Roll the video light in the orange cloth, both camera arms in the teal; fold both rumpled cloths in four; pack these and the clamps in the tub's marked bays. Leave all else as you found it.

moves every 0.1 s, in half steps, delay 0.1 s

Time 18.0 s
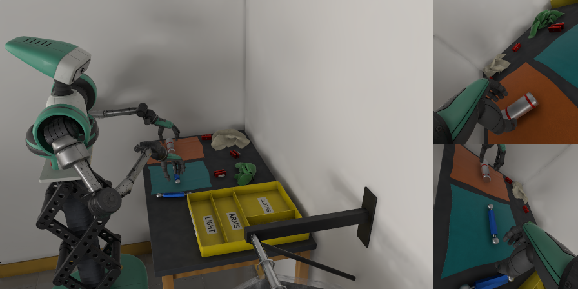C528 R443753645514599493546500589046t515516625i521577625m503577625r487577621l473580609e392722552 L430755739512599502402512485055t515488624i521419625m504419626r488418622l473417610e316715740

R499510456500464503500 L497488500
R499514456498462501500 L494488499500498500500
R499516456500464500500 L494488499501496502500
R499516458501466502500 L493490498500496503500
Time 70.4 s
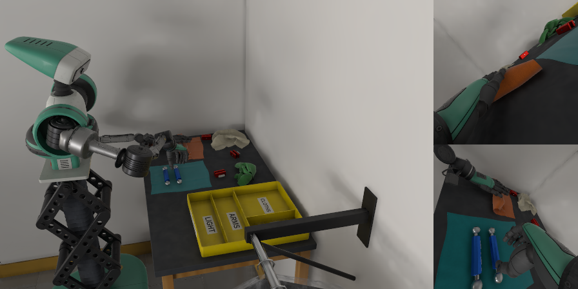C528 R445751669500600500541500591045t515517624i521577625m504577625r488577621l473580609e423686564 L438776739552585510417553484029t556395573i527356597m504346601r483355597l460376583e314733709

Ll500501502
hold
Lt501503504
hold
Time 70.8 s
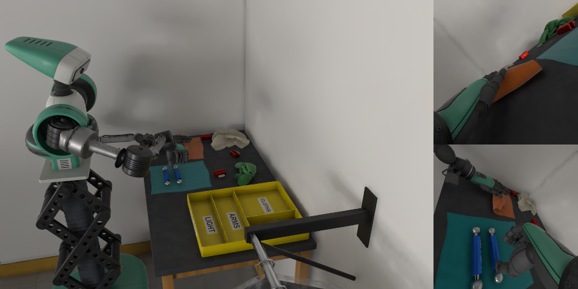C528 R444751669500600500541500591045t515517624i521577625m504577625r488577621l473580609e423686564 L438775739553584510417553484029t556396574i527356597m504346602r483355597l460377585e314733709

hold
Lt500502503
hold
hold
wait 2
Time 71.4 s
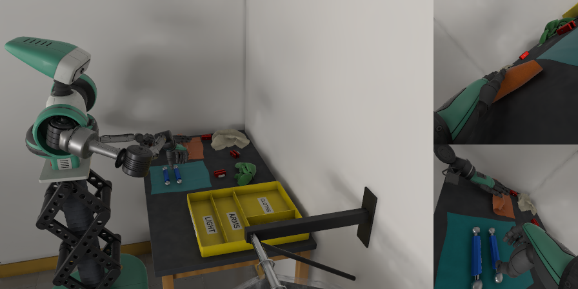C528 R444751669500600500541500591045t515517624i521577625m504577625r488577621l473580609e423686564 L438775739553584510417554484030t556396574i527356597m504346602r483355597l460377585e314733709

hold
L501508502
L504506502
L510506503
L512506503
L515506504
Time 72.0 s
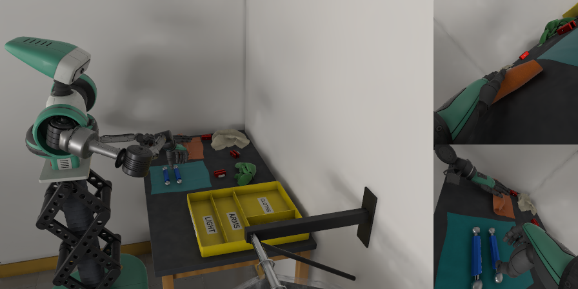C528 R444751669500600500541500591045t515517624i521577625m504577625r488577621l473580609e423686564 L439775739553584510417554484030t556396574i527356597m504346602r483355597l460377585e315733709

L516506505
L516506505
L516504505
L516504505t499501503
